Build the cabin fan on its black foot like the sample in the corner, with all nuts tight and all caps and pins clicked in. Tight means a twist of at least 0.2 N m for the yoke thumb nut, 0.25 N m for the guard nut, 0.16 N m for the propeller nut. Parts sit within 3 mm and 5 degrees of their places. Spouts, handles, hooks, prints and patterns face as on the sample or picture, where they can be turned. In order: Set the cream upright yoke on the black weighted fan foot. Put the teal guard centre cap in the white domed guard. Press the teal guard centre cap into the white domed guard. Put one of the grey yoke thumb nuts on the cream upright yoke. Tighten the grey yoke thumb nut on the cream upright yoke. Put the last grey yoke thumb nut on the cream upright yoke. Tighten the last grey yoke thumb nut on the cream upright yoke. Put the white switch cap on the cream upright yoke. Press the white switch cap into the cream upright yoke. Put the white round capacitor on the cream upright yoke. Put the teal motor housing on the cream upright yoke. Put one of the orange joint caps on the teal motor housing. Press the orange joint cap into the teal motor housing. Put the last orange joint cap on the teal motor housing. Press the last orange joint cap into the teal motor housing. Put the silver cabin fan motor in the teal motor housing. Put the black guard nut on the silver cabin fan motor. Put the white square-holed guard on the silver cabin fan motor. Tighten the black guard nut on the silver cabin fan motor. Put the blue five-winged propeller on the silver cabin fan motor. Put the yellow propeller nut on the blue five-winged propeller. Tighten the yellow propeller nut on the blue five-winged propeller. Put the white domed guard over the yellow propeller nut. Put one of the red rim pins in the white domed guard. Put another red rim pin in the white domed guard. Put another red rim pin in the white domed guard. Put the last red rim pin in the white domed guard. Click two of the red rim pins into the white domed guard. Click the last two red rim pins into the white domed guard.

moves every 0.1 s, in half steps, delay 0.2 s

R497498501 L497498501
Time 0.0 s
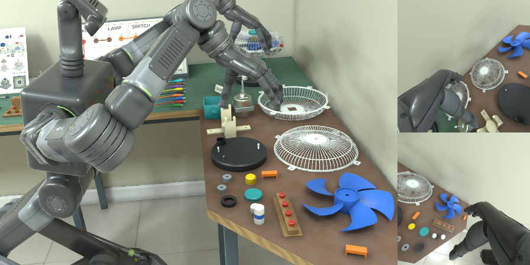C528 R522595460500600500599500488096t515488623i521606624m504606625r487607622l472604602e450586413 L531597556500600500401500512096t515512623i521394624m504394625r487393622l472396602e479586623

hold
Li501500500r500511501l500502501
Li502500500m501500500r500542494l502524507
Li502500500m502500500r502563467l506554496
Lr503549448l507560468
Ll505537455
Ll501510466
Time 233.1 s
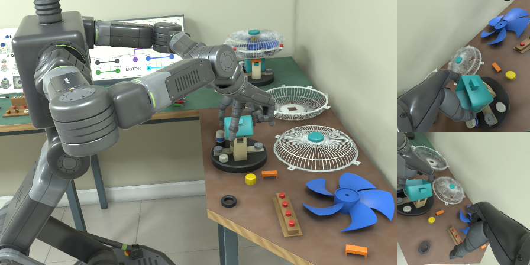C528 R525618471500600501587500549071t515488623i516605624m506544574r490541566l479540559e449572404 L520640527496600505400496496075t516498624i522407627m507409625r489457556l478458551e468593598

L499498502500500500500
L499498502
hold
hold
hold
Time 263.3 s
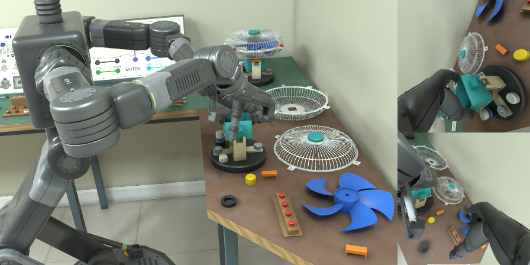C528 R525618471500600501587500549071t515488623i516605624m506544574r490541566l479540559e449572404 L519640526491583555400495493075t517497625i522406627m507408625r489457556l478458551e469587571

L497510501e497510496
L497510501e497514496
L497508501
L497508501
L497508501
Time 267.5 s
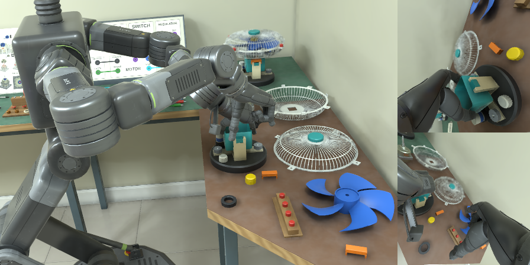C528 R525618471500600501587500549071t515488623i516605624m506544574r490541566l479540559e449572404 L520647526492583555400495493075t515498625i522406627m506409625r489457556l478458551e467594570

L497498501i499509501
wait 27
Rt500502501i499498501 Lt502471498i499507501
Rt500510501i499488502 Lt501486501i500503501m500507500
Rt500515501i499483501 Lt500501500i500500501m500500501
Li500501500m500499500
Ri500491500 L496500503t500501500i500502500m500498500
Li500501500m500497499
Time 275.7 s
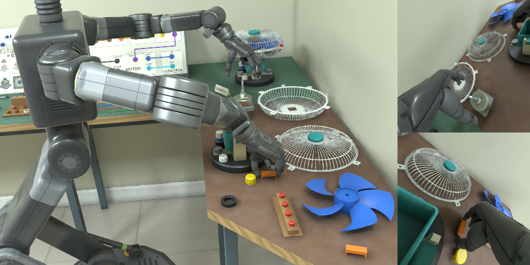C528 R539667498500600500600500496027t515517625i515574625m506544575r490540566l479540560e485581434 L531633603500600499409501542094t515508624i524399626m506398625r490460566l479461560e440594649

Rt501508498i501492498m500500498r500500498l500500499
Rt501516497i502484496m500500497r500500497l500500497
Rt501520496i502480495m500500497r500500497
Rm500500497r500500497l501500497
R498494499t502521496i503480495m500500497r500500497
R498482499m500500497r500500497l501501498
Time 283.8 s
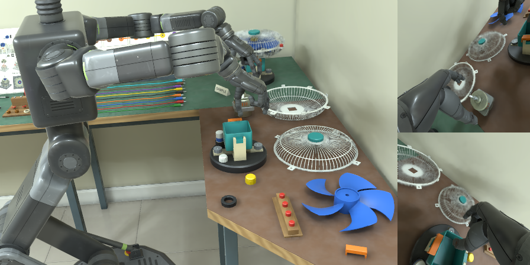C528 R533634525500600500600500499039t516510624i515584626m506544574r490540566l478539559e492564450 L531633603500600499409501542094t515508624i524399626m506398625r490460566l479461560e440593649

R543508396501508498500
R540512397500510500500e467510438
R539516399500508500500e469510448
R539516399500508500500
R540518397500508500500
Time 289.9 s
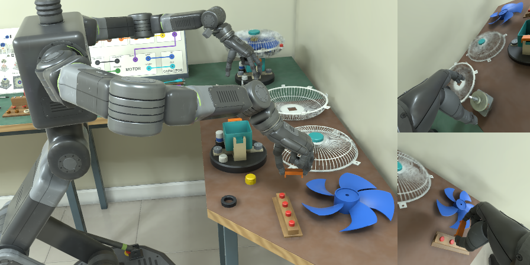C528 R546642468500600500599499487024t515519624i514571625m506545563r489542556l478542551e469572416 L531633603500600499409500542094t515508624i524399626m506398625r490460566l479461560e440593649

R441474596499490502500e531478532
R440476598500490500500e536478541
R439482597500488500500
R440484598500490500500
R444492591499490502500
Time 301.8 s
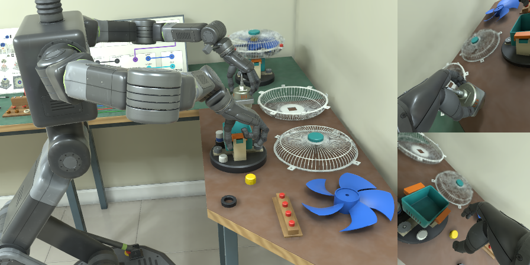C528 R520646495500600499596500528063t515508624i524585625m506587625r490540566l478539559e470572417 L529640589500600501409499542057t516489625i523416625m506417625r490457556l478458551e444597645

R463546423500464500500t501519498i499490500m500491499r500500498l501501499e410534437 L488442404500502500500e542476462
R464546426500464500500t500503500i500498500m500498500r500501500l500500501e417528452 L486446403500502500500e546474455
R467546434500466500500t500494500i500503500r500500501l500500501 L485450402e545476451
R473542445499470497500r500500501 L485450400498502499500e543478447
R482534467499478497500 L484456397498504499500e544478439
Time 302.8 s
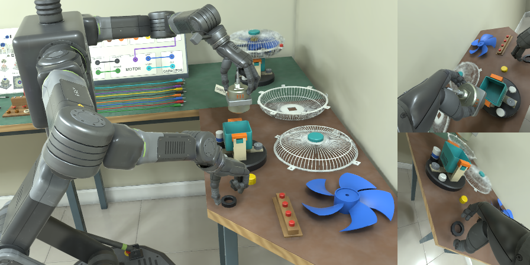C528 R508664470500600500575500566058t515510624i523583625m506583625r490540566l478539560e444581402 L522619535499600501411499545057t516489625i523417626m506417625r490457556l478458551e465586616

L493528468
L496524489
L497510501
hold
hold
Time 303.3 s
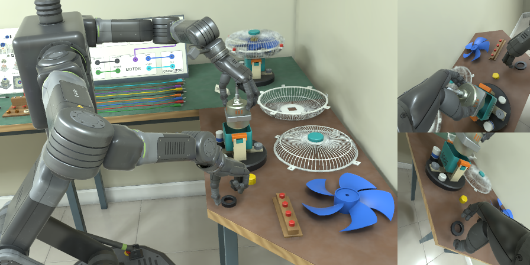C528 R508664471500600500575500566058t515510624i523583625m506583625r490540566l478539560e444581402 L520626526499600501411499546057t516489625i523417626m506417625r490457556l478458551e467590609

hold
hold
hold
R496498505 L496492503
hold
L496492503t503450483i498527495
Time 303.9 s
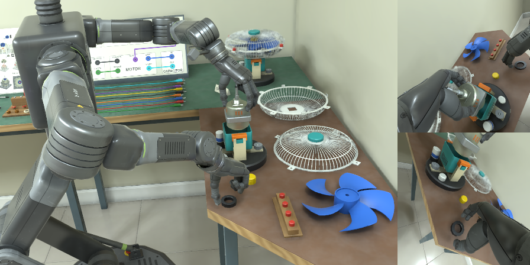C528 R508664471500600500575500566058t515510624i523583625m506583625r490540566l478539560e444581402 L520626526499600501411499546057t516489625i523417626m506417625r490457556l478458551e467590610

hold
hold
L495498502
L495506502503500499500
L495518502503498499500
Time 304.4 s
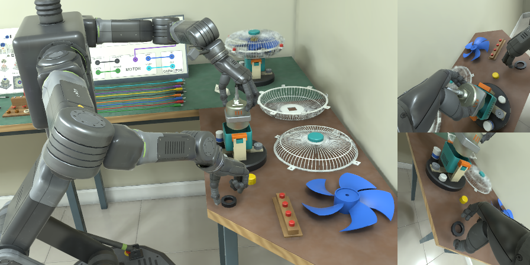C528 R508664471500600500575500566058t515510624i523583625m506583625r490540566l478539560e444581402 L520627526499600500411499546057t515489625i524417626m507417625r490457556l478458551e466590610

L496524500
L496522500
L497510501
L496500503
hold
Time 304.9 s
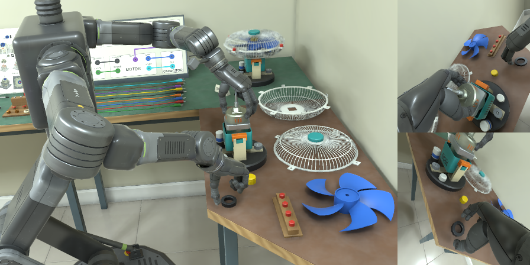C528 R508664471500600500575500566058t515510624i523583625m506583625r490540566l478539560e444581402 L520633527499600502411499545057t514489625i524417626m507417625r490457556l478458551e466593610

hold
hold
L497496501
L496500498
L496502498501498498500
L497504501
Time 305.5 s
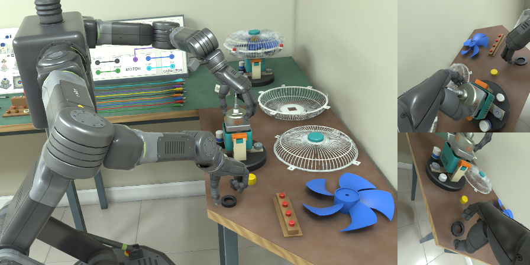C528 R508664471500600500575500566058t515510624i523583625m506583625r490540566l478539560e444581402 L519634527499600502411499545057t514489624i524417626m507417625r490457556l478458551e466594610

L496504503
L496506503
L497504501
L497504501
L497502501
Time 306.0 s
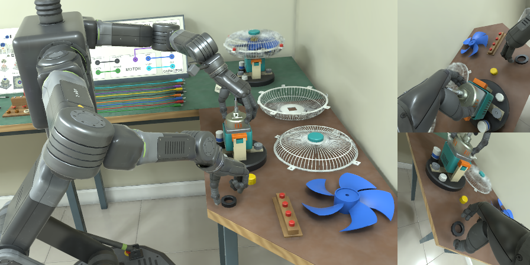C528 R508664471500600500575500566058t515510624i523583625m506583625r490540566l478539560e444581402 L519637527500600502410499544057t514489624i524417626m507417625r490457556l478458551e466596609

L497504501
L497504501
L497504501
L497504501e501498498
L497504501e501498498
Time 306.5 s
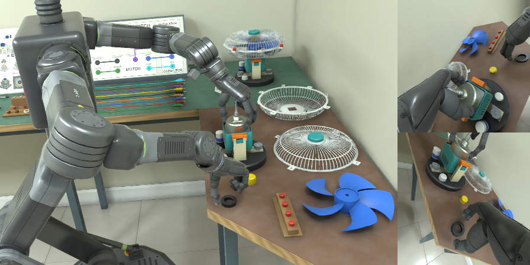C528 R508664471500600500575500566058t515510624i523583625m506583625r490540566l478539560e444581402 L519640526500600502410499544057t514489624i524417626m507417625r490457556l478458551e465597609

L498504504e501500498
Le499502497
L497492501
Lt506451483
hold
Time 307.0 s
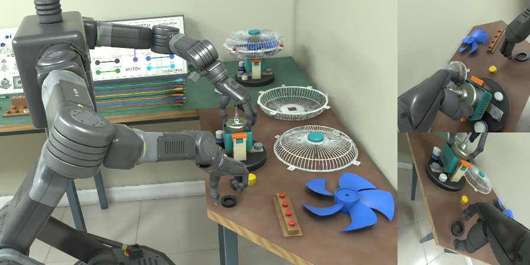C528 R508664471500600500575500566058t515510624i523583625m506583625r490540566l478539560e445580402 L519641527500600502410499544057t514489624i524417626m507417625r490457556l478458551e465598609

hold
hold
hold
R497504501t500503500i500498500m500498500 Lt503459489i497522496m500521494
R496514503t500506500i500495500m500495500 L496498503t501484499i499509500m500508499
R498518504m500495500 Lt500501500i500499500m500499500
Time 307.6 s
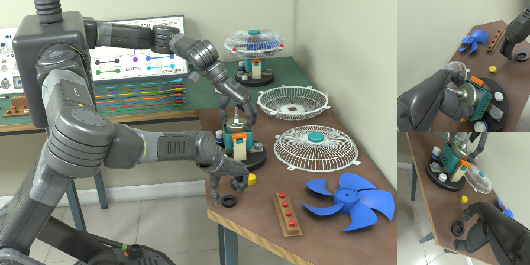C528 R508664471500600500575500566057t515511624i523583625m506583625r490540566l478539560e445581402 L519641526500600502410499544058t516489625i524417626m507417625r490457556l478458551e465598609

R498518504t500505500i500495500m500495500 L496496503t500501500
Rt500504500i500495500m500495500 L497484501t500501500i500498500m500499500
R497502501t500504500i500495500m500495500 L497468501t500501500i500498500m500498500
Rt500503500i500495500m500495500 L497442501t500504499i500495500m500495500r500500501l500500501
Rt500504500i500495500m500495500 L496420503t500509499i500490500m500490500r500501502l500502504
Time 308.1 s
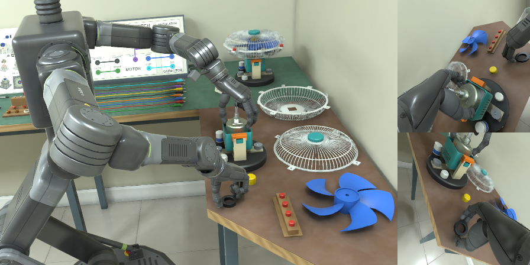C528 R508668471500600500575500566041t515518624i523575625m506574625r490540566l478539560e447581403 L520638526500600502410499544063t516492625i524414626m507415626r490457556l478458551e465596609

Ri500495500m500495500 L497412501i500491500m500491500r500502506l500501503
Rt500499500i500495500m500495500 L497424505t500504500i500496499m500496499r500501504l501502505e507456499
Rt500504499i500499499m500499499 L504448524499500497500i500501500m500501500l500500503e499470517
Rt501512498i500497499m500497498r500500497l501501498 L512470550497500492500t500499501i500503500r500500502l500500502e487490541
Rt501519496i499495498m500495497 L519494577494500488500m500502500l500500502e473510567
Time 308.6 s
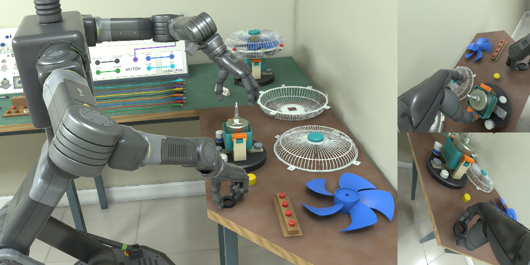C528 R508668471500600500575500566035t515519624i523569625m506569625r490540566l478539560e447581403 L520620528501600502410500545080t515501624i524405625m507405625r490459561l478460556e467586611

Ri499493499m500493498r500500497l501500497 L524508600492500485500r500500502
Ri499491499m500492498r500500497l500500498 L526520610492500485500r500500502
Ri499491498r500500497l500500498 L527524610492500483500r500500502l501500501
Rr500500497l500500498 L526530610492500483500
Rr500500497l501501498 L526530608491500482500r500501501
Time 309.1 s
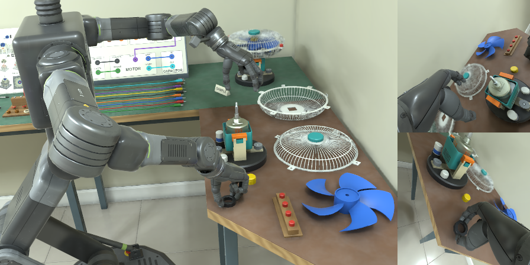C528 R508668471500600500575500566033t515522624i524570626m507570625r490540561l479540556e447581402 L528622552514599495411514544077t515500625i524407626m507407625r490459564l478460558e457592631

R497498501 L525532605491500482500r500501501l500501501e442526557
Rr500501497l500501498 L526534608492498483500e442520552
L526538608492498483500
L525538607492500483500
Rr499501499l500501498 L525538605492500485500
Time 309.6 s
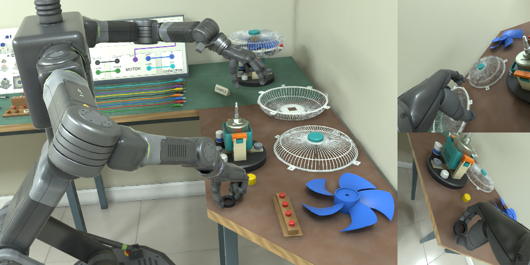C528 R508668471500600500575500566033t515522624i523570625m507569625r490541557l479541553e447581402 L536631580529595488415531542077t515500625i524407626m507407625r490460566l478461560e442600646

L525540605490500484500
L525542601491500482500
Rr500502499 L525544601492498483500
L524544593494498484500
L520544585493500486500
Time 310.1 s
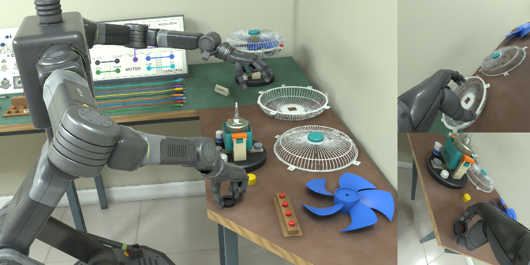C528 R508668471500600500575500566033t515522624i523570625m507569625r490542556l478542551e447581402 L545642606542589480420546538077t515500625i524407626m507407625r490460566l478461560e433605651

L512536559494500488500
L506526534497500492500
L503512512
L500504504501500498500
hold
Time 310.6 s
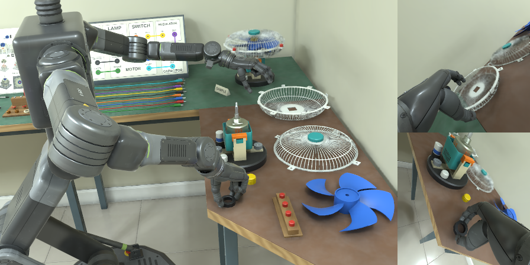C528 R508668471500600500575500566033t515522624i523570625m507569625r490543556l478542551e447581402 L549651619549584476424554536077t515500625i524407626m507407625r490460566l478461560e431616646

hold
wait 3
R500498500 L500498500
hold
hold
hold
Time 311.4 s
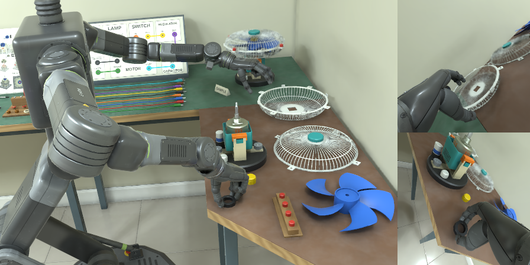C528 R508668471500600500575500566033t515522624i523570625m507569625r490543556l478542551e447581402 L549651619549584477424554536077t515500625i524407626m507407625r490460566l478461560e431616646

L500502500t500497500i500505500m500505500
L498506499t500491500i500510500m500511500
L497512501t500490500i500511500m500512500
Rt502516496 L499512502t500490500i500511500m500512500
L499514502t500491500i500512500m500510500
L498514499t499491500i500505500m500505500
L498516499t500501500m500501500
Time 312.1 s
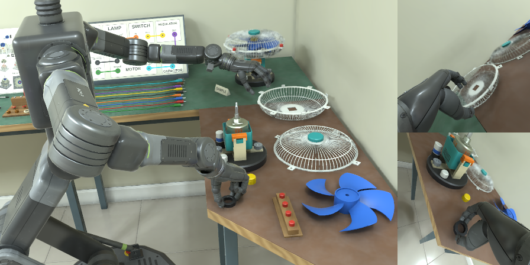C528 R508668471500600500575500566033t516522624i523570625m507569625r490543556l478542551e447581402 L549654619549584477424554536051t516488625i524421626m507423625r490460566l478461560e432618644

L498514499t500497499i499504499m500504499l500500499
L497514501t500498500i500503500m500502500l501500500
L497514501t500495500
L499514502t500495499i500502500m500502500
L499514502t501488498i499505499m500505499r500499498l500500498
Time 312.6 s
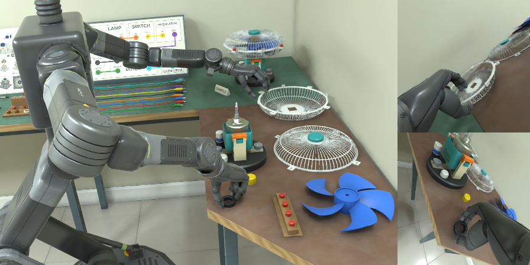C528 R508668471500600500575500566033t516522624i523570625m507569625r490543556l478542551e447581402 L549658619549584477424554536039t515482625i524428625m507428625r490460566l479461559e432621643

L498514499t500499500i500499500m500499500r500500501l499500500
L498514499r500500501l500500501
L499512502l500500501
L499510502i500499500
hold
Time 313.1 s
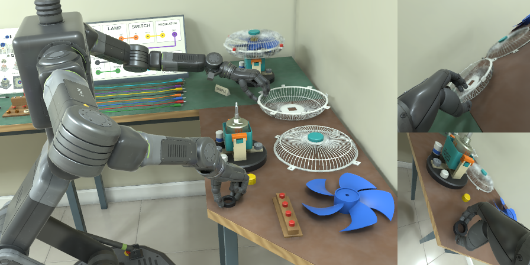C528 R508668471500600500575500566033t516522624i523570625m507569625r490543556l478542551e447581402 L549662619549584477424554536034t515477624i524428625m507428625r490460566l479461560e432623640

hold
hold
Lt500497500i500503500m500502500
L499500502t500495500i500505500m500505500
Lt500495500
Lt500495500i500505500m500505500
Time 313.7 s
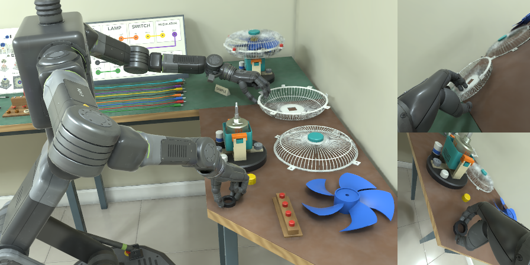C528 R508668471500600500575500566033t516522624i523570625m507569625r490543556l478542551e447581402 L549663619549584477424554536031t515476624i524430625m507430625r490460566l479461560e432624640

L497498501t500496500i500505500m500505500
Lt500496500i500505500m500505500
Lt500496500i500505500m500505500
Lt500496500i500505500m500505500
Lt500496500i500505500m500505500
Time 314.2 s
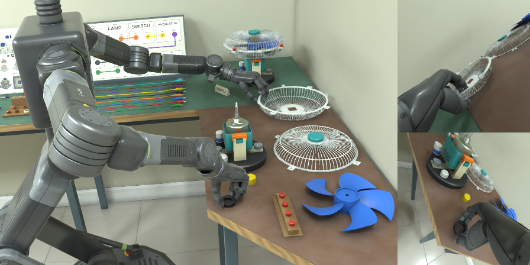C528 R508668471500600500575500566033t516522624i523570625m507569625r490543556l478542551e447581402 L549664619549584477424554536016t515469624i524438625m507438625r490460566l479461560e432624640

Lt499496500i500505500m500505500
Lt499496500i500505500m500505500
Lt500495500i500506500m500505500
Lt500495500i500506500m500499500
Lt500495500m500498500
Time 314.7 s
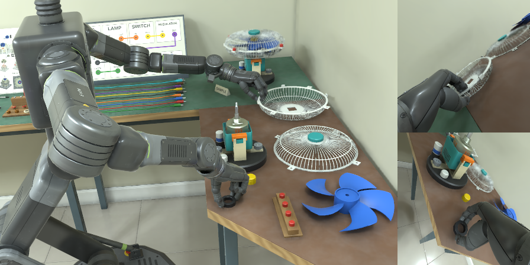C528 R508668471500600500575500566033t516522624i523570625m507569625r490543556l478542551e447581402 L549664619549584477424554536002t515463624i524446626m507445626r490460566l479461560e432624640

Lt501490496i498507497m499506497r500500499
Lt504470485i495516492m498516492r500500497l501499498
Lt507456471i493524486m498523486
Lt509454467i494524486m500523485r500500497l501500497
Lt510455468r500500497l500500498
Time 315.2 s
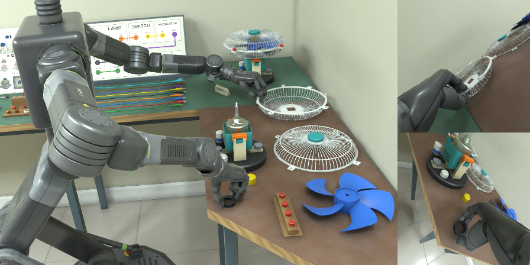C528 R508668471500600500575500566033t516522624i523570625m507569625r490543556l478542551e447581402 L549664619549584477424554536000t514459624i522449625m503447624r490460564l479460558e432624640

R500492500t500516497 L498490499t509456469i494524486l500500498
R500482500 L498478499r500500497l500500498
R502462501500502500500 L491460491l500499498e490476526
R510440502500506500500 L479442474r500500497l500499498e478460543
R517426501500508500500 L467432458e473448552
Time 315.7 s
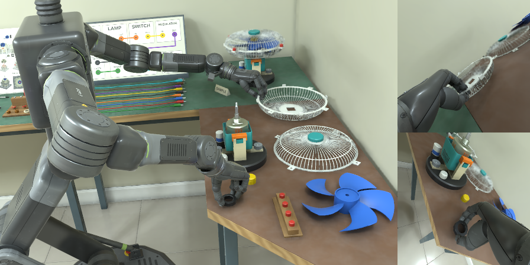C528 R509665471500600500576500565033t515522624i523570625m507569625r490543556l478542551e445581402 L549660618549584477424554536000t515458623i523449625m506447625r491460560l479460554e432621642

R521418501500510500500 L459430445499502497500t508457470m498524484r499499498l500499498e475434552
R522416500500510500500 L456436439e482428547
R523422498498508499500 L458444440e481454531
R522430500500508500500 L459450443r500499499l500499499e477502511
R523428502500508500500 L459450443e474532499
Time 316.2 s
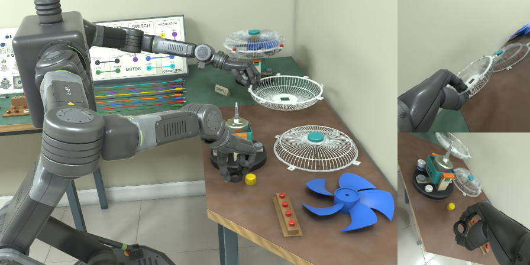C528 R515645471500600500581500559033t515522624i523570625m507569625r490543556l478542551e442580401 L539644605549584477425554537000t515458623i523449625m506447625r490459557l478459552e426606654

R528414502500510500500 L453444436498502499500e478534496
R530408501500512500500 L448438429r500498499
R529416500500510500500 L446436423
R524432500500508500500t502516496 L445438421
R515454501500506500500 L445442421
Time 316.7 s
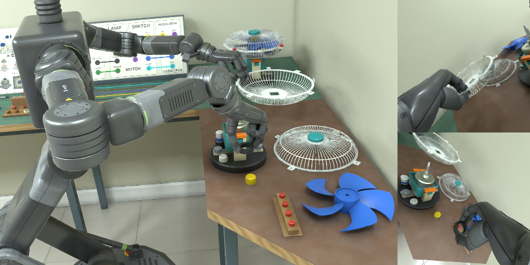C528 R522624471500600500586500552033t515522624i523570625m507569625r490543556l478542551e446577402 L526630588549584477425554538000t515458623i523449625m506447625r490457556l478458551e422613654

R511472501498504499500 L443444420
R504488502 L441444419
R499494502 L443448420
L443450420
L440454416498502499500e553502463
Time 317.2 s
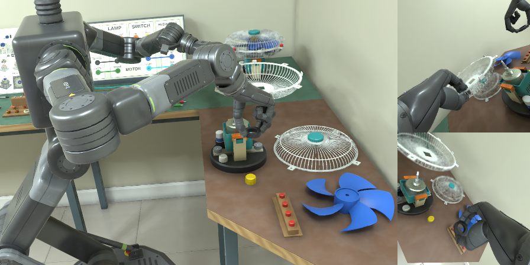C528 R525617470500600500587500549033t515522624i523570625m507569625r490543556l478542551e448575403 L511616567549584477425554538000t515458623i523449625m506447625r490457556l478458551e427617648

L438458415e559502455
L441468419
L447484426
L455502441
L472516465500502500500m498525483
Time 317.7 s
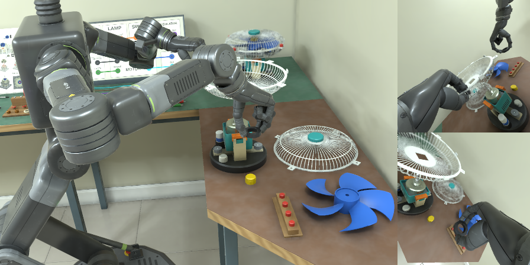C528 R525617470500600500587500549033t515522624i523570625m507569625r490543556l478542551e448575403 L496607545549584476425554538000t515458623i523449625m506447625r490457556l478458551e441620634

L486518487
L495512497
L499502502499500497500
L499498502
hold
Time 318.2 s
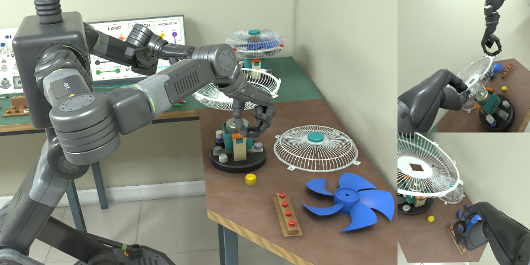C528 R525617470500600500587500549033t515522624i523570625m507569625r490543556l478542551e448575403 L492611540548584476425554539000t515458623i523449625m506447625r490457556l478458551e442623630

hold
hold
hold
L500498504
hold
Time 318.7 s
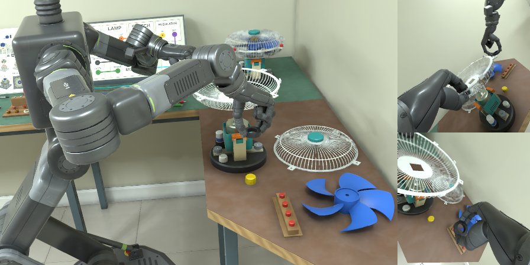C528 R525617470500600500587500549033t515522624i523570625m507569625r490543556l478542551e448575403 L492611540548584476425554539000t515458623i523449625m506447625r490457556l478458551e442623630

hold
hold
L497504501498498495500
L497512501498496495500
L499522502499494493500
